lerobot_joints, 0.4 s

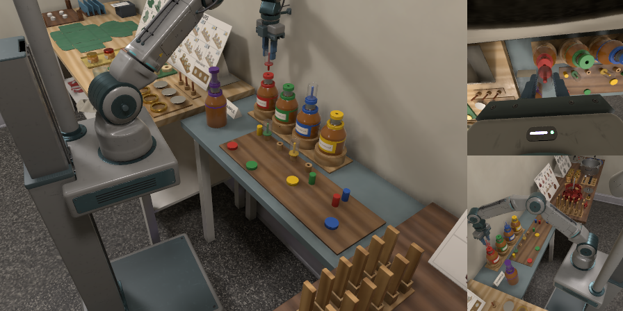R joints -10 48 22 65 -17 70 22, 663 228 271, 1 0 -100, 14 -99 0, 33. Torso joints 553. Base. Camera -25 -903 816, 34 72 -61, 90 -44 -2
{"j1.pos": -9.7, "j2.pos": 48.3, "j3.pos": 21.5, "j4.pos": 64.5, "j5.pos": -17.2, "j6.pos": 69.8, "j7.pos": 22.5, "grip.pos": 30, "t1.pos": 552.8, "forward.pos": 0.0, "left.pos": 0.0, "turn_left.pos": 0.0}

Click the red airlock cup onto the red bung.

{"j1.pos": -9.8, "j2.pos": 48.9, "j3.pos": 21.3, "j4.pos": 65.2, "j5.pos": -17.3, "j6.pos": 68.3, "j7.pos": 22.7, "grip.pos": 0, "t1.pos": 552.8, "forward.pos": 0.1, "left.pos": 0.0, "turn_left.pos": 0.0}
